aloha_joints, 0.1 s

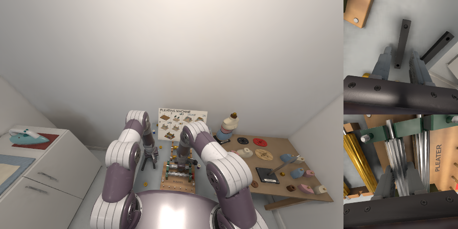R joints -29 44 40 87 2 8 -63, 366 -22 70, 0 1 -100, -100 0 0, 26. L joints 1 58 20 97 2 4 17, 415 195 53, 0 0 -100, -34 94 0, 36. Torso joints 840. Base. Camera 26 9 920, 72 7 -69, 10 -100 0
[0.017, 1.017, 0.353, 1.695, 0.032, 0.077, 0.299, 0.39, -0.498, 0.773, 0.701, 1.523, 0.037, 0.142, -1.105, 0.28, 0.840, 0.000, 0.000, 0.000]

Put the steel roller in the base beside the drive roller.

[0.017, 1.017, 0.353, 1.696, 0.032, 0.076, 0.299, 0.39, -0.497, 0.784, 0.704, 1.514, 0.043, 0.135, -1.113, 0.14, 0.840, 0.000, 0.000, 0.000]
